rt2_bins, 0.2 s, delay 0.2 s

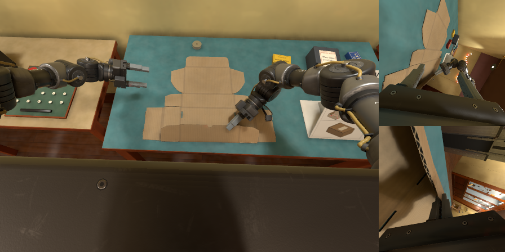R 417 -154 48, -57 65 -49, -65 0 76, 3. L 587 202 139, 12 -94 -31, 12 -29 95, 81. Base. Camera 109 3 746, 40 1 -92, 3 -100 0

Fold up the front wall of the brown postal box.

0 117 129 134 126 75 128 255 128 128 128 128 128 128 67 128 128 128
